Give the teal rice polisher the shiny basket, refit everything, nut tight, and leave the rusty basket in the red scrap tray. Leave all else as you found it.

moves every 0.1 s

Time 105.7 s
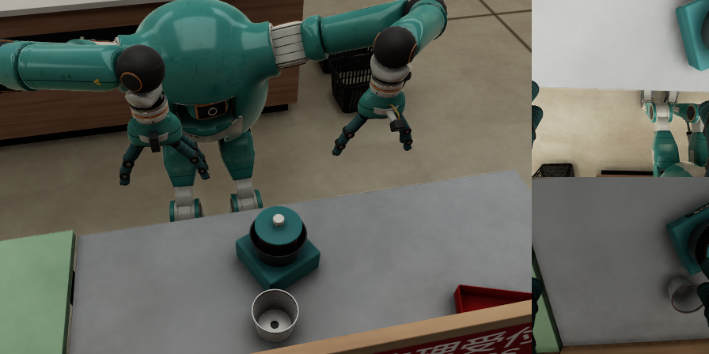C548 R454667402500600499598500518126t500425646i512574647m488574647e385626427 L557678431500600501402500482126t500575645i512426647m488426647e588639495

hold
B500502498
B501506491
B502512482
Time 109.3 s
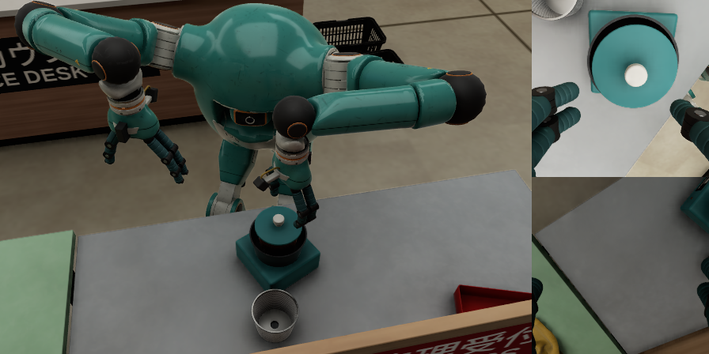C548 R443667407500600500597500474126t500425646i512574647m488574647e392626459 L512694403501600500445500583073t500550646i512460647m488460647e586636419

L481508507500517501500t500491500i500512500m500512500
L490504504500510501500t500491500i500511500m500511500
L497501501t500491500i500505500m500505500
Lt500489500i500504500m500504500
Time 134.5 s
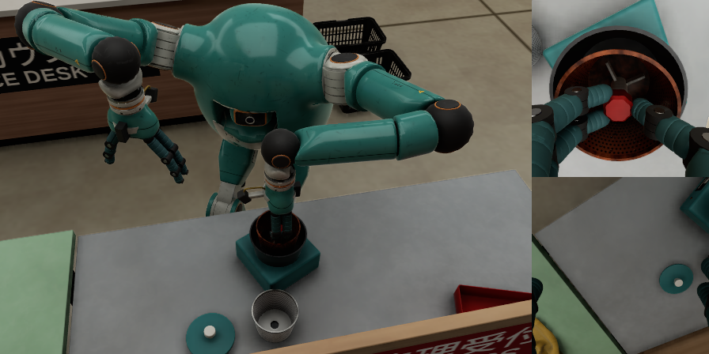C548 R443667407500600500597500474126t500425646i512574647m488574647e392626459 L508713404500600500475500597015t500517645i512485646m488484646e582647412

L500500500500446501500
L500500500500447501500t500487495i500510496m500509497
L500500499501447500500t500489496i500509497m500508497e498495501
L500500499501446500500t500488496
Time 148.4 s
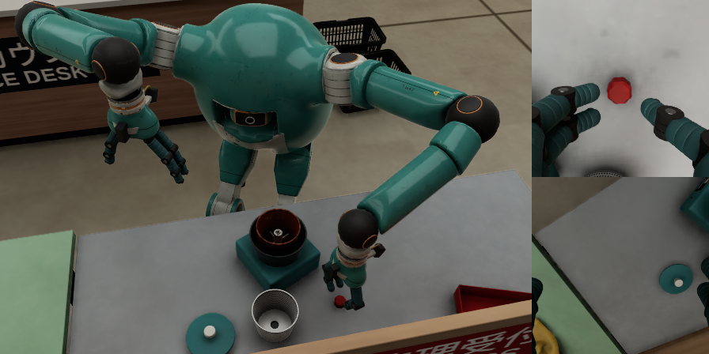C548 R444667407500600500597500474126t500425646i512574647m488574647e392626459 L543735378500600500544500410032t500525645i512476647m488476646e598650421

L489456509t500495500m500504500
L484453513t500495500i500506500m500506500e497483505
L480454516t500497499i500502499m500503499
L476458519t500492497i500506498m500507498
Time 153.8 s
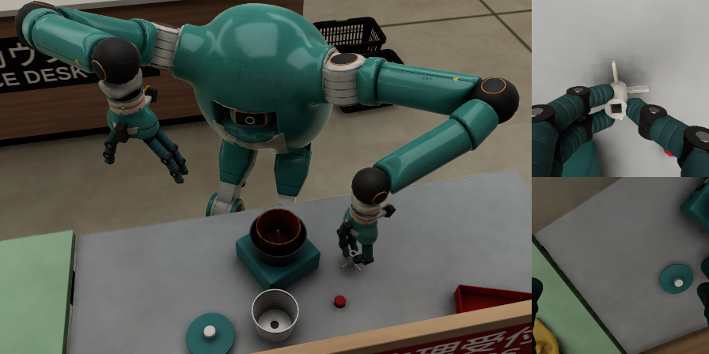C548 R443667407500600500597500474126t500425646i512574647m488574647e392626459 L552736402500600500544500410008t500512645i512487646m488488646e613653437

L500505500
L500503500
L500502500
hold
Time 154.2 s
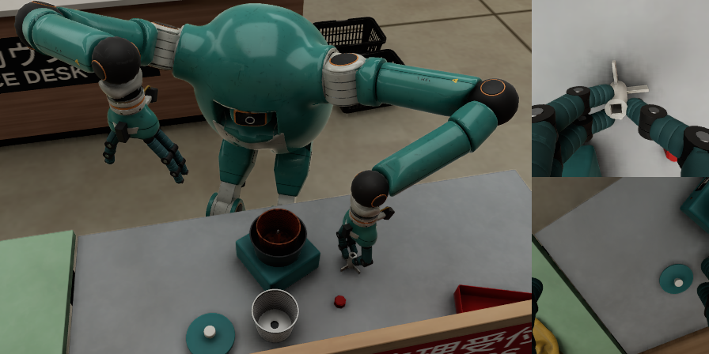C548 R444667407500600500597500474126t500425646i512574647m488574647e392626459 L552737402500600500544500410008t500512645i512487646m488488646e612653437

hold
Lt500494498i500505498m500504499
Lt500499500i500501500m500501500
Lt500502500i500499500m500498500
Lt500503500i500497500m500497500
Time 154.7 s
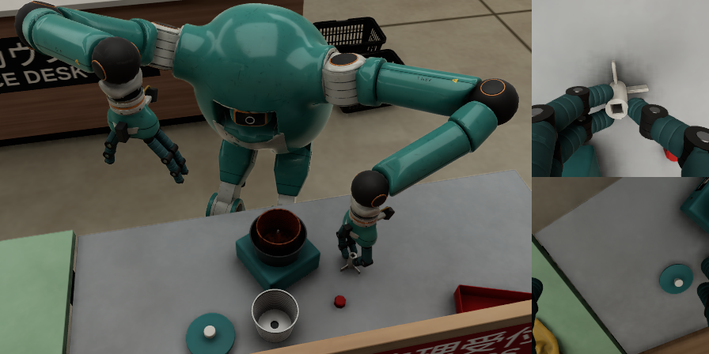C548 R443667407500600500597500474126t500425646i512574647m488574647e392626459 L552737402500600500544500410010t500514645i512486646m488487646e612653437

L500502500t500503500i500496500m500496500
Lt500509500i500491500m500491500
L500498500t500511500i500490500m500489500
L500495500i500493500
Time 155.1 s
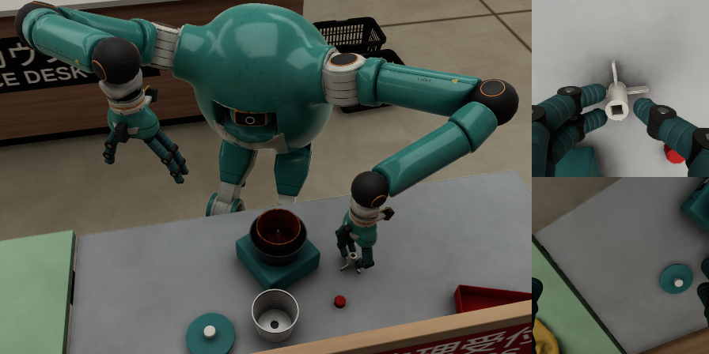C548 R444667407500600500597500474126t500425646i512574647m488574647e392626459 L552737402500600500544500410026t500522645i512478646m488480646e612653437

L500492500
L500488500t500504500i500496500m500496500
L499480500t500511500i500489500m500489500
L499471501t500519500i500481500m500481500
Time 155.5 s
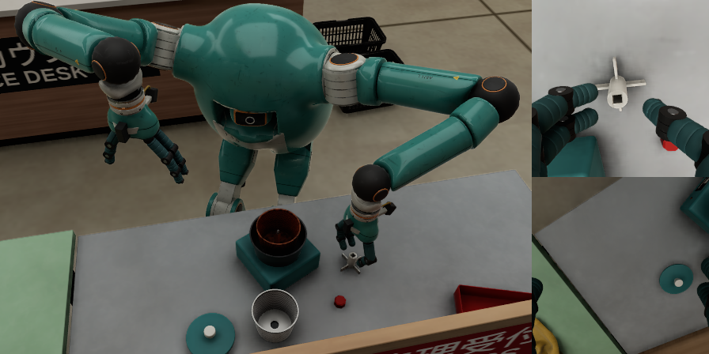C548 R444667407500600500597500474126t500425646i512574647m488574647e392626459 L552732402500600500544500410040t500529645i512472646m488472646e613652438

L496461501t500525500i500475500m500475500
L492454501t500527500i500473500m500473500
L486451501t500520500i500477500m500477500e493487496
L479455501t500514500
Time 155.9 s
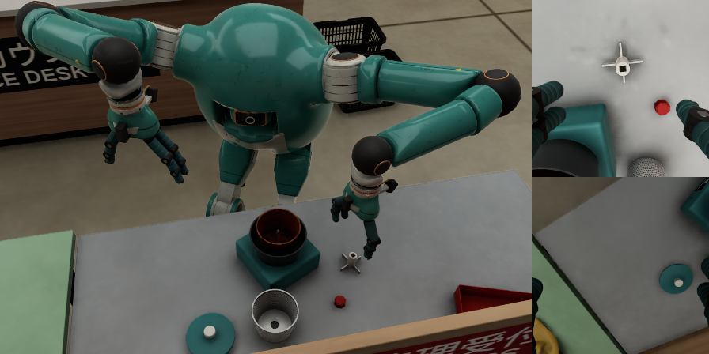C548 R444667407500600500597500474126t500425646i512574647m488574647e392626459 L548713402500600500544500410100t500559646i512442647m488442647e613649439

L470467501
L462481502
L454491502
L449496503e462482471
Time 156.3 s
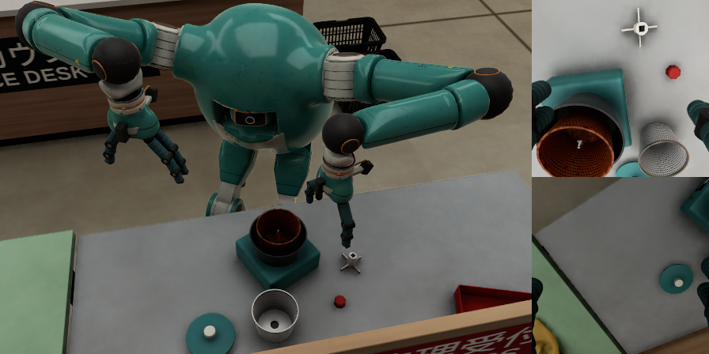C548 R444667407500600500597500474126t500425646i512574647m488574647e392626459 L532702402501600500544499410113t500566646i512436647m488436647e602642429

L450499503e459484473
L455499502e461487478
L463499502
L472499502
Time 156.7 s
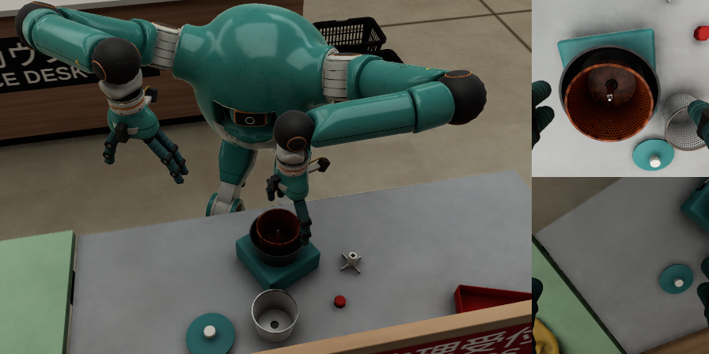C548 R443667407500600500597500474126t500425646i512574647m488574647e392626459 L512702403501600500544499410114t500566646i512436647m488436647e585636418

L485500501
hold
hold
hold
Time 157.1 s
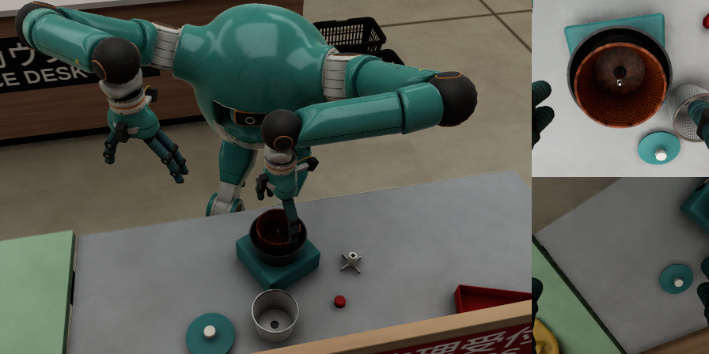C548 R444667407500600500597500474126t500425646i512574647m488574647e392626459 L509702403501600500544500410114t500566646i512436647m488436647e581635417

L500508500
L500517500
L500521500
L500520500t500495500i500503500m500504500
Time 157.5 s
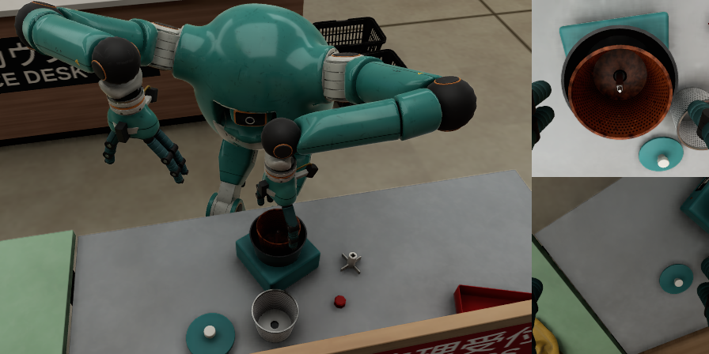C548 R444667407500600500597500474126t500425646i512574647m488574647e392626459 L509708403501600500544499410114t500566646i512436647m488436647e581638416

L500517500t500488500i500511500m500512500
L500512500i500511500m500512500
L500506500t500492500i500511500m500512500
Lt500495500i500509500m500505500
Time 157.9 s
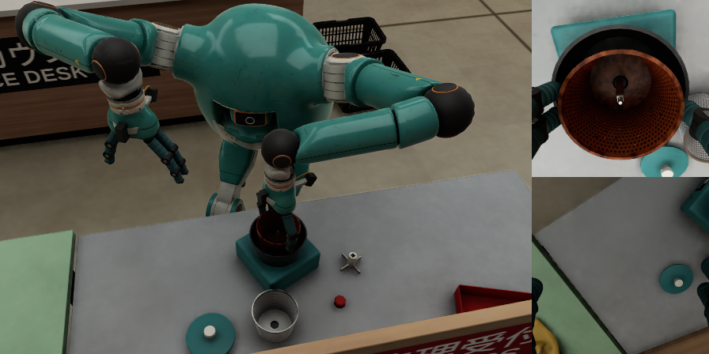C548 R444667407500600500597500474126t500425646i512574647m488574647e392626459 L508713403501600500544500410091t500555646i512447647m488448647e580640414

Lt500496500i500504500m500505500
Lt500505500i500499500m500501500
Lt500501500i500503500m500505500
Lt500495501i500506500m500507500
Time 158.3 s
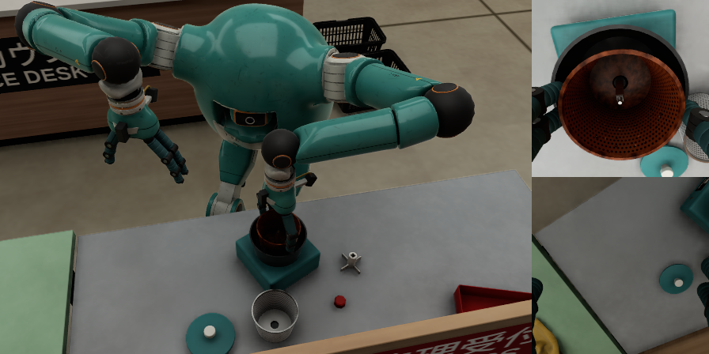C548 R443667407500600500597500474126t500425646i512574647m488574647e392626459 L508713403500600500544500410091t500557646i512449647m488450646e581640414

L500498500t500491501i500509500m500509500
L500487500
L500473500t500488500i500511500m500513500e502487507
L501463500
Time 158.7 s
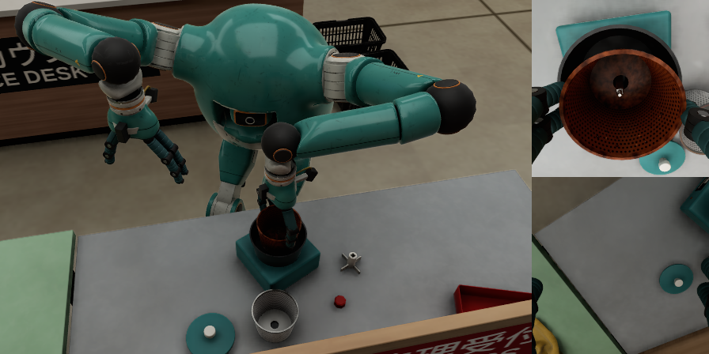C548 R444667407500600500597500474126t500425646i512574647m488574647e392626459 L508707403500600500544500410087t500555646i512451647m488452646e581637416

L503460499t500488500
L512467496501499500500
L523477492501498500500
L536490487500498500500
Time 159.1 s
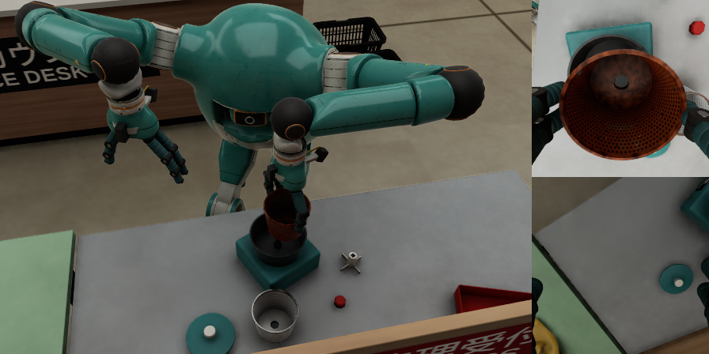C548 R443667407500600500597500474126t500425646i512574647m488574647e392626459 L514693402500600500545500411086t500555646i512451647m488452647e586634420

L545500484500498500500
L550506482500497500500
L551507481500497499500
L551509481500497499500e529513522
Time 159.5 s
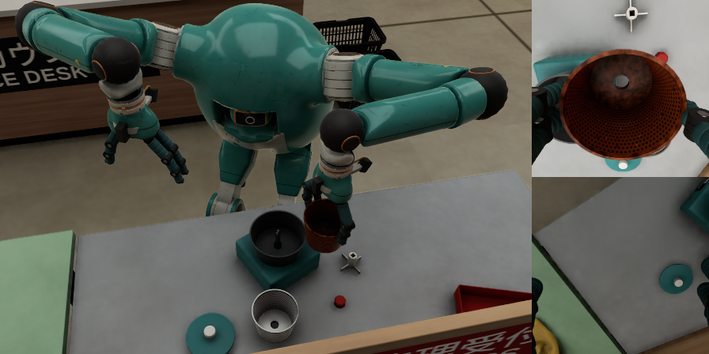C548 R444667407500600500597500474126t500425646i512574647m488574647e392626459 L535694394500600501548501413086t500555646i512451647m488452647e601641428

L551510482e526511523
L551510482499498500500
L551510481499497500500
L551511481500497499500
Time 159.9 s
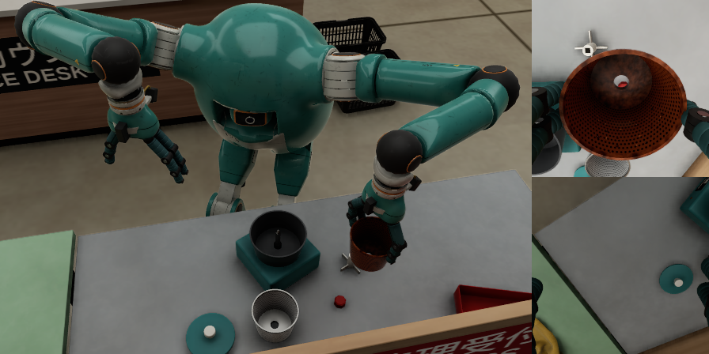C548 R444667407500600500597500474126t500425646i512574647m488574647e392626459 L558699386499600500552500414086t500555646i512451647m488452647e611647438

L550511482500497499500
L550511482500497499500
L551511482
L551511482499498500500
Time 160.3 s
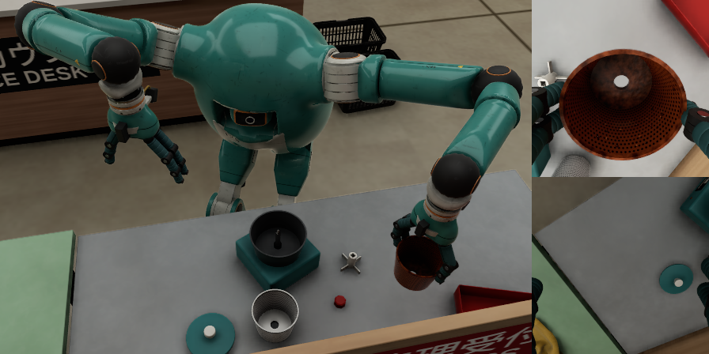C548 R444667407500600500597500474126t500425646i512574647m488574647e392626459 L580704379500600501555501416086t500555646i512451647m488452647e616651444

L550511481499497500500
L550510481500497500500
L550510482500497499500
L550511482499497499500
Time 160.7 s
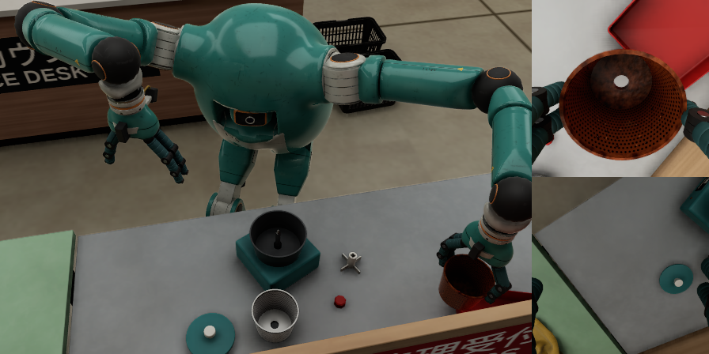C548 R444667407500600500597500474126t500425646i512574647m488574647e392626459 L603709371500600501558501419086t500555646i512451647m488452647e616652444

L549511482499498499500
L544510484500498499500
L538509486500497500500e489499483
L529507489499497500500
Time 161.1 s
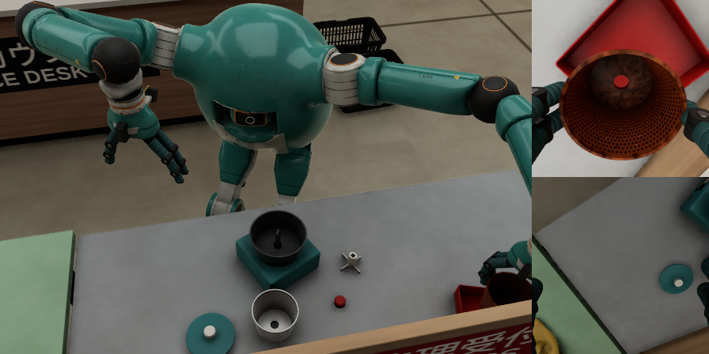C548 R444667407500600500597500474126t500425646i512574647m488574647e392626459 L623713364499600501562501421086t500555646i512451647m488452647e613653438

L521503491499498499500
L512502496
hold
hold
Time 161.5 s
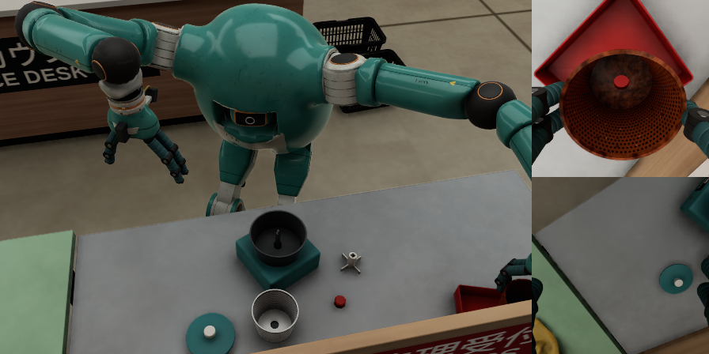C548 R444667407500600500597500474126t500425646i512574647m488574647e392626459 L629714362500600500563500422086t500555646i512451647m488452647e611653434

L497508501
L494517502
L494523502
L496524501
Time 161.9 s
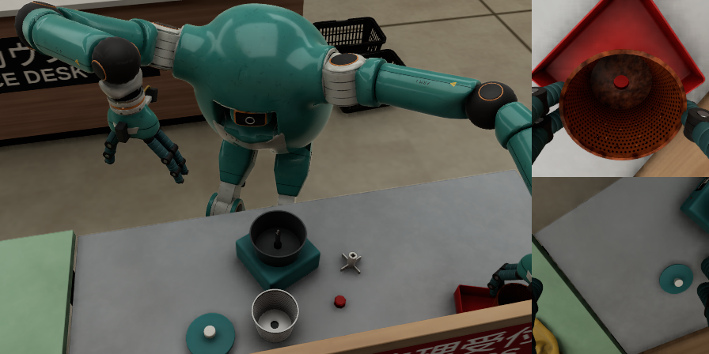C548 R444667407500600500597500474126t500425646i512574647m488574647e392626459 L627721363500600500563500422086t500555646i512451647m488452647e612654435

L498521501
L499516500
L499511500
L499507500
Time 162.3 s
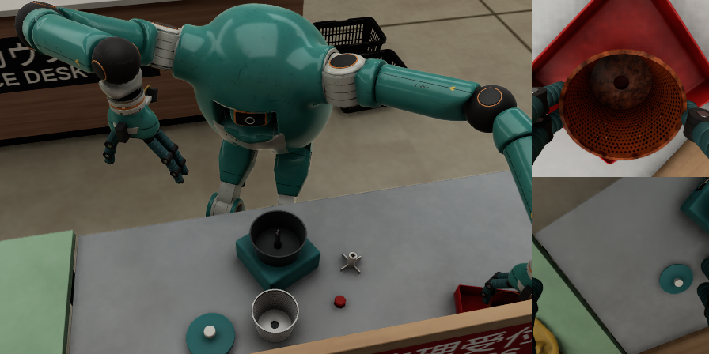C548 R444667407500600500597500474126t500425646i512574647m488574647e392626459 L626728363500600500563500422086t500555646i512451647m488452647e612655435

L500505500
L500503500
L500501500
L500501500
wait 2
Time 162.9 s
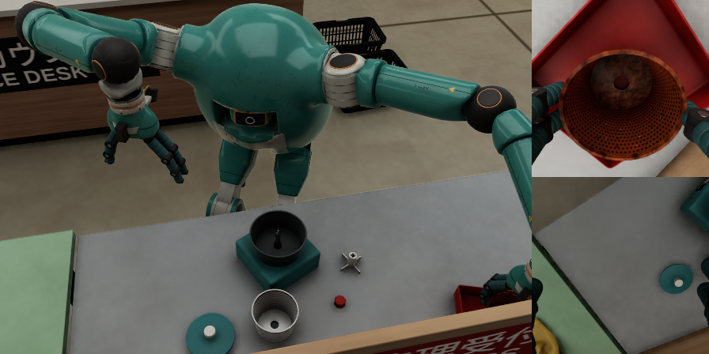C548 R443667407500600500597500474126t500425646i512574647m488574647e392626459 L626729363500600500563500422086t500555646i512451647m488452646e612656434

Lt500494500i500505500m500506500
Lt500500501i500500501m500500501
Lt500501500i500498500m500498500
L500500500t500502500i500497500m500497500
L500499500t500503500i500496500m500497500
L500496500t500507500i500492500m500491500
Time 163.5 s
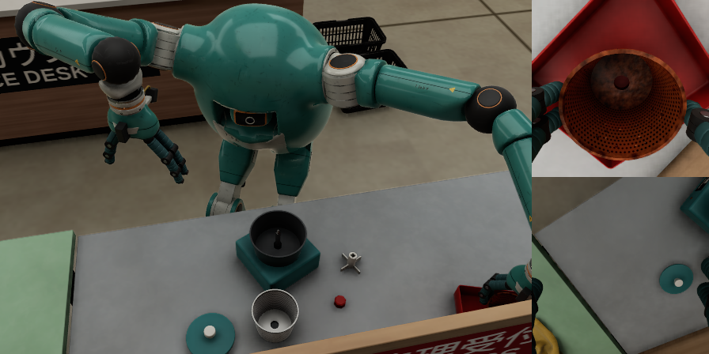C548 R444667407500600500597500474126t500425646i512574647m488574647e392626459 L626729363500600500563500422094t500558646i512447647m488448647e612656434

L500492500t500510500i500488500m500487500
L499489500t500506500
L496483500500499500500
L491478500
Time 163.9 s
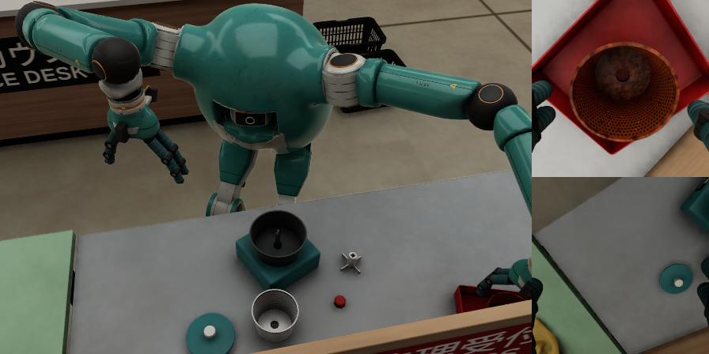C548 R444667407500600500597500474126t500425646i512574647m488574647e392626459 L625723363500600500564500423112t500566646i512437647m488436647e612655435

L479482500500498500500
L466490500500498500500
L455495500500498500500
L449498501500498500500
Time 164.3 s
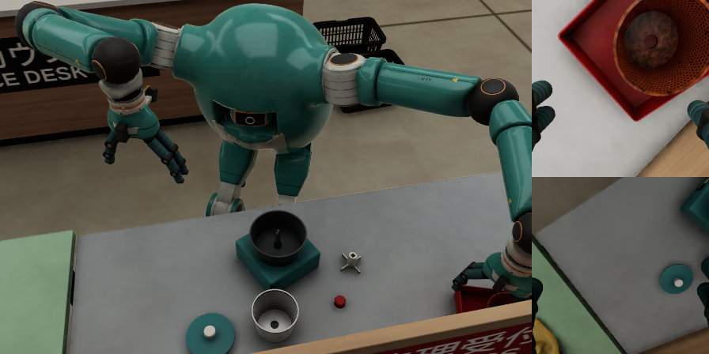C548 R444667407500600500597500474126t500425646i512574647m488574647e392626459 L609719363501600500566499425113t500566646i512436647m488436647e613653437

L447500501500498501500e495494495
L447500501500498501500
L447500500500498500500
L447501500501498500500
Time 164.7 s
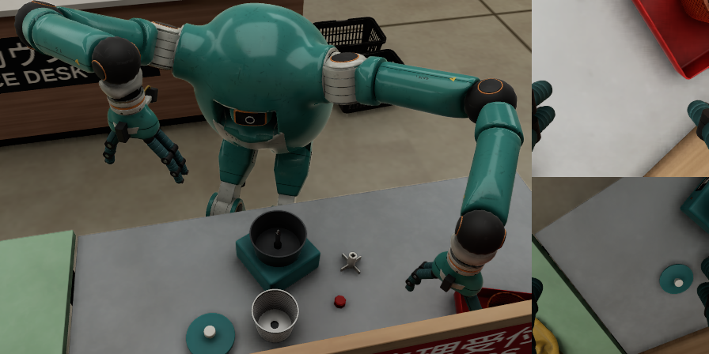C548 R444667407500600500597500474126t500425646i512574647m488574647e392626459 L585719363501600500568499427113t500566646i512436647m488436647e610651434

L446500501501498501500
L447500501500498501500e483493484
L447500501500498501500
L447500500500498500500
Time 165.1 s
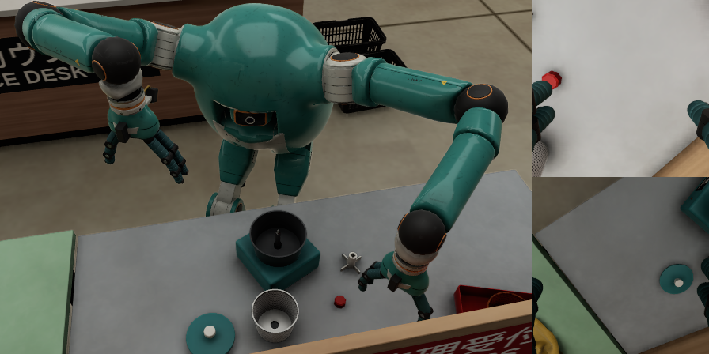C548 R444667407500600500597500474126t500425646i512574647m488574647e392626459 L562719363500600500570500429113t500566646i512436647m488436647e602648426

L447500501500498500500
L447500501500498501500
L447500501500498501500e469493480
L447500501500498500500
